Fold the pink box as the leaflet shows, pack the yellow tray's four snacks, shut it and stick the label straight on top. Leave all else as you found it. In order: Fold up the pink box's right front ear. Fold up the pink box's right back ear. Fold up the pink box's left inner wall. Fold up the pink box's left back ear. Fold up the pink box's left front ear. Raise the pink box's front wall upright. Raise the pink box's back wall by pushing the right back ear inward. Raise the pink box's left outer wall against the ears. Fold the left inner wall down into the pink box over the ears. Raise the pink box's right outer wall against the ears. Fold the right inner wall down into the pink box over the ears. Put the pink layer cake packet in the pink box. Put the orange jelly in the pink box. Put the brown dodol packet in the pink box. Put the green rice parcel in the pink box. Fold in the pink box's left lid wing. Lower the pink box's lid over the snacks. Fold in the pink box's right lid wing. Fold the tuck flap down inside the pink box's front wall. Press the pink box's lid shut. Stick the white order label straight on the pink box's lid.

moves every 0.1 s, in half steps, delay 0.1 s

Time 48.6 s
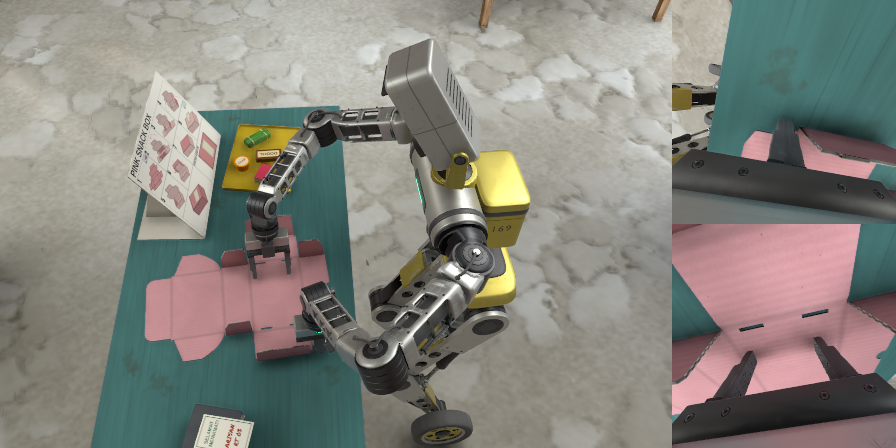C551 R452853489505595469598500517080e484793568 L486853433501600493402500483000e517766380

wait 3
L496510500
L494518501500502500500
L495514508
L495510515e485498514
L493510520
L493510523
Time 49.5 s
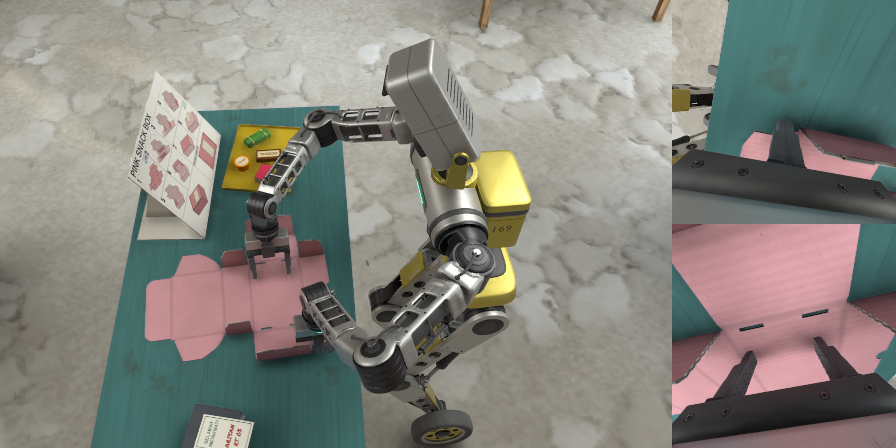C551 R452853489505595470598500517080e484792568 L485854434501600492401500483000e515766382

L495506519
L496500516
L496494516
L493484516
L492474518
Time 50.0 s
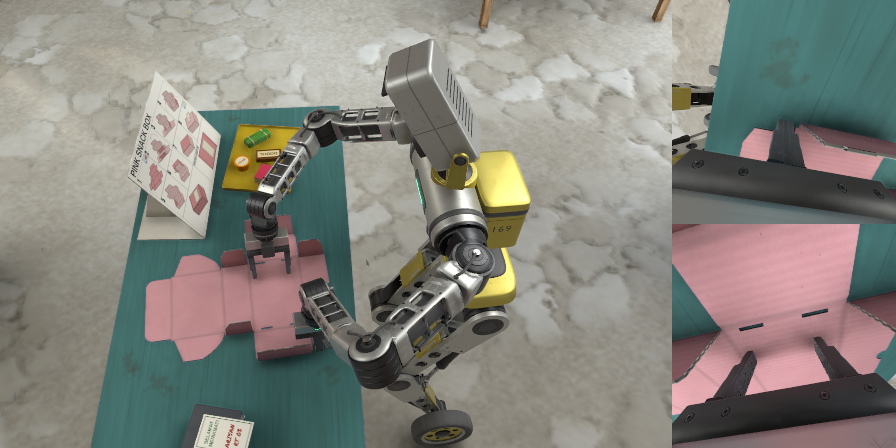C551 R452853489505595470598500518080e484792568 L485853435502600491401500483000e514766383

L490470522
L489468528
L490468534
L488472542
L488480547
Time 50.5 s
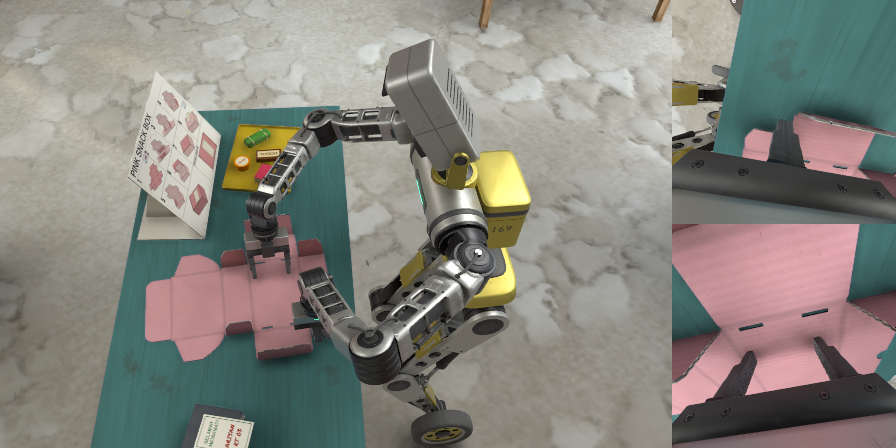C551 R452853489505595470598500518080e484792568 L484844439501600491401500483000e513762385

L490490546
L491496547
L488504551e466498544
L488510554
L488520551
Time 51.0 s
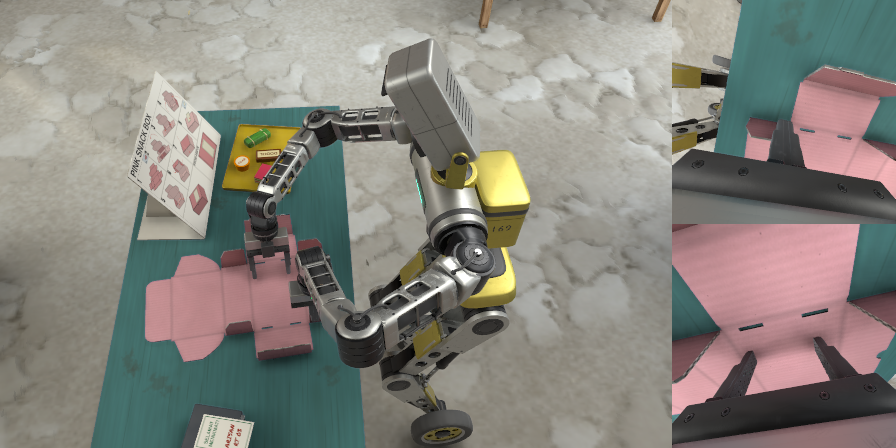C551 R452853489505595470598500518080e484793568 L482842452501600493401500484000e505761395

L490532546
L493544535
L495546524
L497532511
L497506507
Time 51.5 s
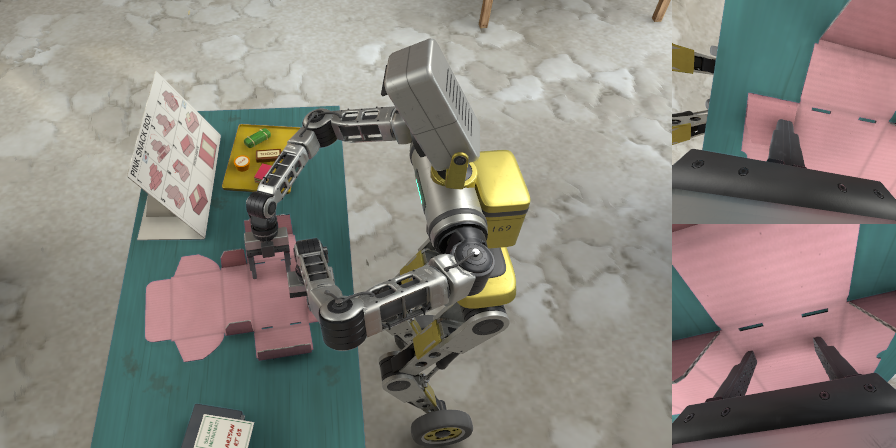C551 R452853489505595470598500518080e484792568 L480852462501600493401500483000e499767403

L500466516
L509434527
L539442526505500504500
L569472515509500507510e512472486
L582504493509500507500e518490471
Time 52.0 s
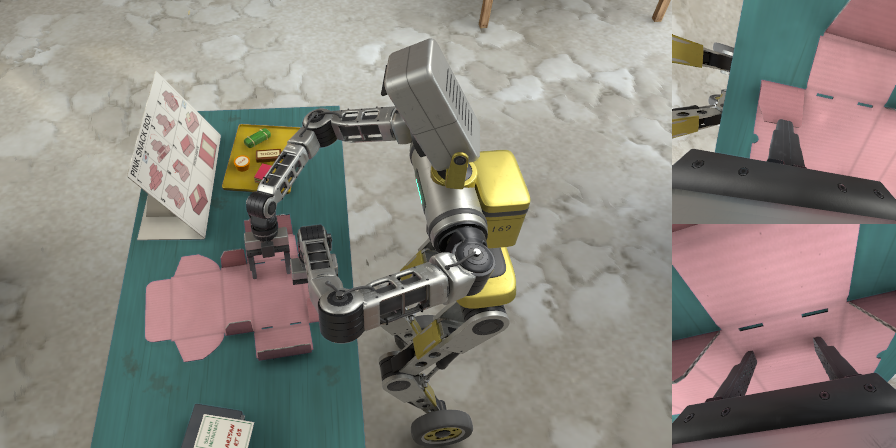C551 R452853489505595469598500518080e484793568 L486841467498600495401498483004e500760403

L581524473506500506520
L565538449504500502500
L546544436
L523530456
L507512484
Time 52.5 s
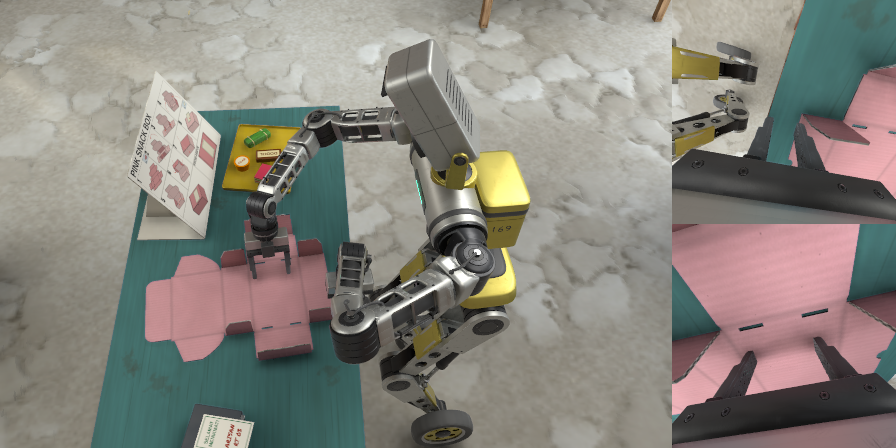C551 R452853489505595470598500518080e484793568 L504849456495600499402495483030e507765391

hold
L497502499500500500500
hold
hold
L486500499
L474500499500498500500
